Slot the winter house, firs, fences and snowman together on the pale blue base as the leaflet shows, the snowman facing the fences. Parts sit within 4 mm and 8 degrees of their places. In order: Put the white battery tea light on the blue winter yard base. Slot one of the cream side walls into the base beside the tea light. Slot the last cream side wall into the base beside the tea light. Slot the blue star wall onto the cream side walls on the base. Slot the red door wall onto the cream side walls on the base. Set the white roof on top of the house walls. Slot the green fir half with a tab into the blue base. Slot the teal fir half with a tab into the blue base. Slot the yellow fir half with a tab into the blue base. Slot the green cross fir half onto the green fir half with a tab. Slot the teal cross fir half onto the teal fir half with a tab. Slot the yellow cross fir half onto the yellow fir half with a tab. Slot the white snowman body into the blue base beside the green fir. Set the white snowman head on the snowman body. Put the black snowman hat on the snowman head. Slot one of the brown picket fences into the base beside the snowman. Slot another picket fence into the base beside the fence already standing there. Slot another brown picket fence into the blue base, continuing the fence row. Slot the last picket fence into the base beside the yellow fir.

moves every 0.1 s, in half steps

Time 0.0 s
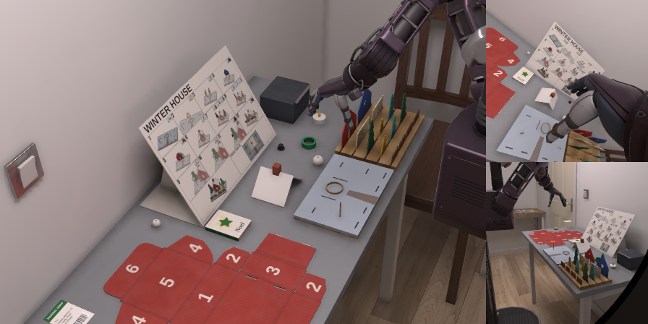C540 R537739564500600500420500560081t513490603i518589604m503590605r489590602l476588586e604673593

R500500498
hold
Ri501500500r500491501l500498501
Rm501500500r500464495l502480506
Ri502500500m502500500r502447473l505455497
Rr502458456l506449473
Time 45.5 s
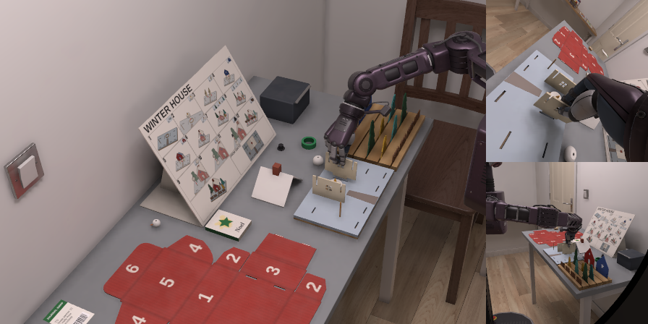C540 R549797597497600498439496421000t512532604i520542606m505544605r491535547l482535543e627739626

R498506498495490495500
R498504498
R501504496
R500504498
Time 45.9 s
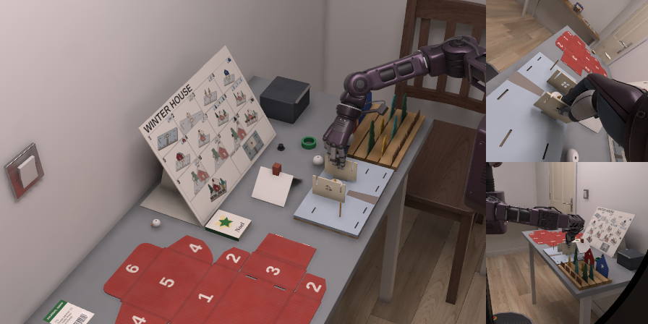C540 R549798597499600495442496418000t512532604i520542606m505544605r491535547l482535543e625741625

R500506498
R500506498
R500506498
R500506498
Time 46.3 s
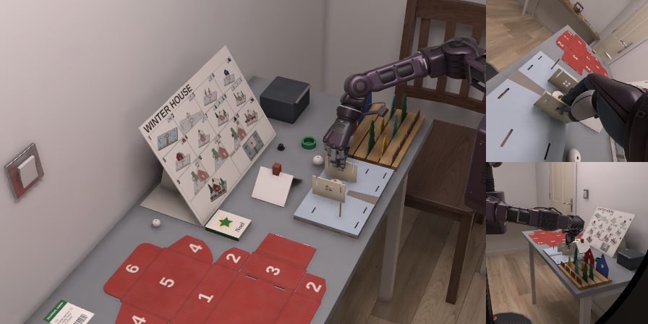C540 R549799597499600495442496419000t512532604i520542606m505544605r491535547l482535543e625742625

R500506498
R498506498
hold
R501502496
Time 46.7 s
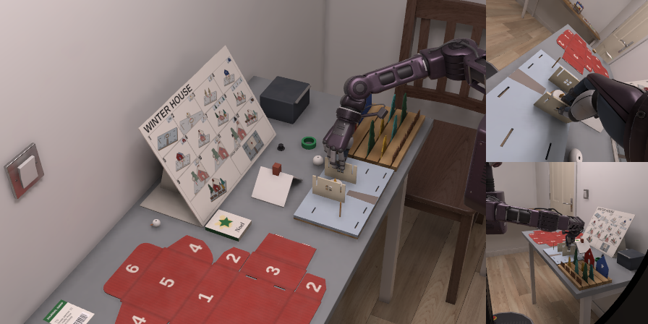C540 R549800597499600495442496419000t512532604i520542606m505544605r491535547l482535543e625743625

hold
R500500498
hold
hold
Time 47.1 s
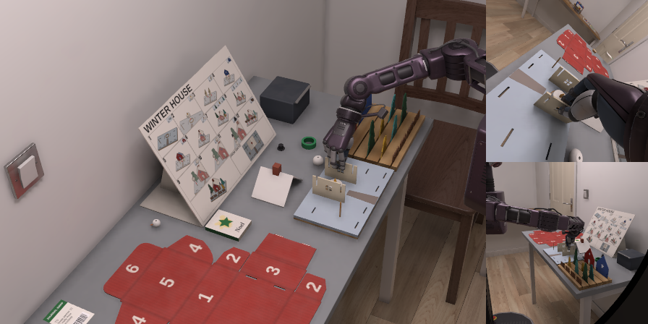C540 R549800597499600495442496419000t512532604i520542606m505544605r491535547l482535543e625743625

Ri499497498m500496498r500501500
hold
hold
hold
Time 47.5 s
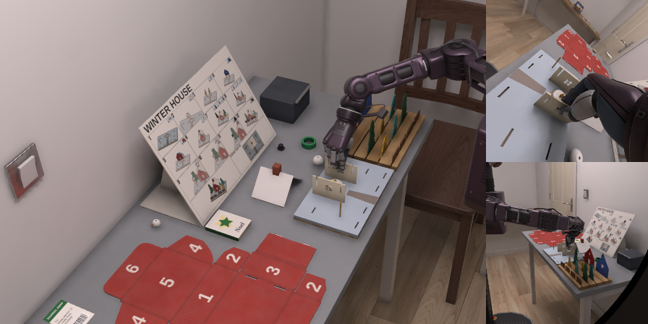C540 R549800597499600495442496419000t512532604i519542606m505544605r491536547l482535543e625743625

hold
hold
hold
hold
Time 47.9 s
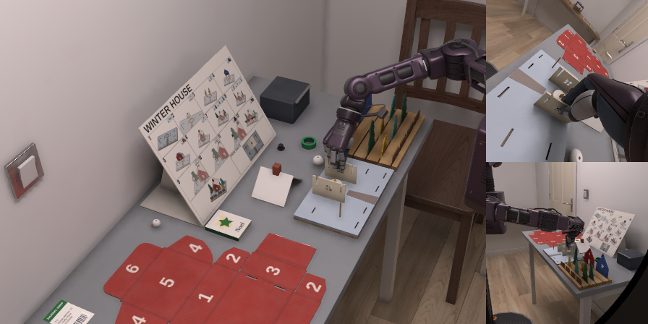C540 R549800597499600495442496419000t512532604i519542606m505544605r491536547l482535543e625743625

Rt502510497i500498499m500497499
Rt501503499i500499500m500499500
Rt500499500i500501501m500501500
Rt500497500i500503501m500503500
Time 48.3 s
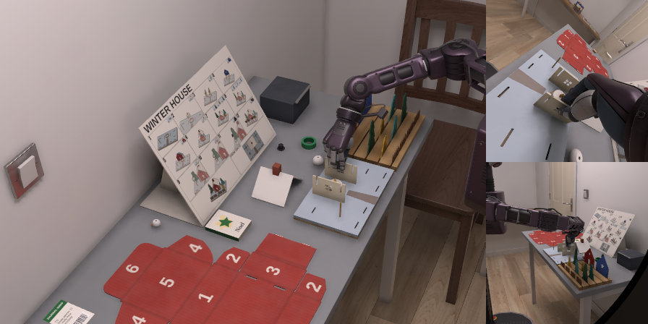C540 R549800597499600495442496419000t512531604i520543606m505545605r491536547l482535543e625743625

Rt500495500i499506501m500505500
Rt501493500i500512500m500507500r500500501l500498502
Rt501496500i500510499r500498505l500499502
Rt501500500i501506499r500499504l500499504
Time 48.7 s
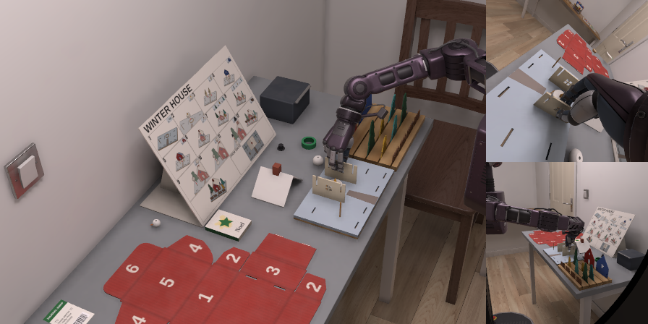C540 R549801597499600495442496419014t512525604i519551606m505551605r491535549l481534544e625743625

Ri501502499
Rt500501500r500498503l501498503
Ri500499500r500498503l501499503
R500492498
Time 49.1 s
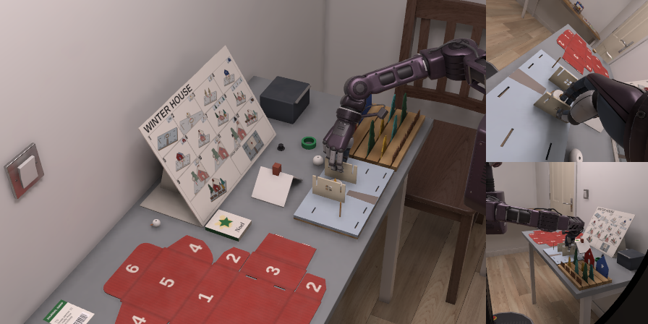C540 R549801597499600495442496419014t513526604i520553605m505552605r492533553l482533548e625743625

R500484498r500500501
R500468498502502500500r500501501l500500501
R502456502500504500500
R506444513500512500500r500501501e521464509
